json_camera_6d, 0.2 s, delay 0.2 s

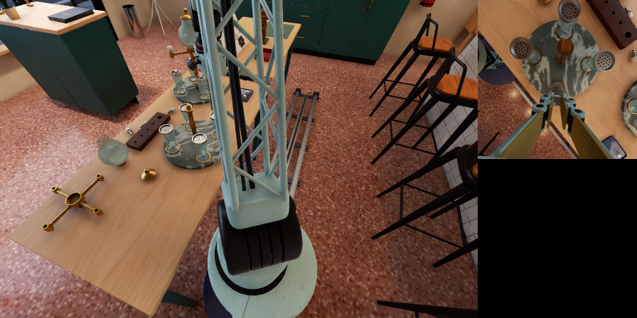R -104 -233 871, 0 62 78, -41 -72 57, 15. Base. Camera 727, 0 -62 -78
{"arm": {"position": [-0.104, -0.233, 0.871], "rotation": [-0.914, 0.316, -0.253, -0.405, -0.715, 0.569], "gripper": 0.015}, "base": [0.000, 0.000, 0.000]}

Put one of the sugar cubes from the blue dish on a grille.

{"arm": {"position": [-0.104, -0.221, 0.886], "rotation": [-0.914, 0.316, -0.253, -0.405, -0.716, 0.569], "gripper": 0.009}, "base": [0.000, 0.000, 0.000]}
